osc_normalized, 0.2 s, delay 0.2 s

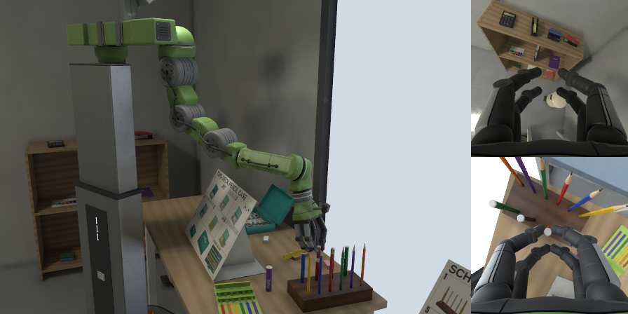R 84 -777 906, -4 -31 -95, -99 12 0, 7, tips 19 -14 146, 18 9 146, -18 7 146, -18 -5 146. L 379 619 1322, 42 61 -67, 90 -35 25, 25, tips 18 21 147, 18 -20 147, -18 -20 147, -18 20 147. Base. Camera -998 -1326 1489, 76 60 -24, 62 -78 0

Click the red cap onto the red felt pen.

[0.000, 0.000, 0.000, 0.000, 0.000, 0.000, 1.00, 0.000, 0.000, 0.000, 0.000, 0.000, 0.000, 0.000, 0.000, 0.000, 0.000, 0.000, 0.000, 0.000, 0.000, 0.000, 0.000, 0.000, 0.000, 0.60, 0.000, 0.000, 0.000, 0.000, 0.000, 0.000, 0.000, 0.000, 0.000, 0.000, 0.000, 0.000, 0.000, 0.000, 0.000]
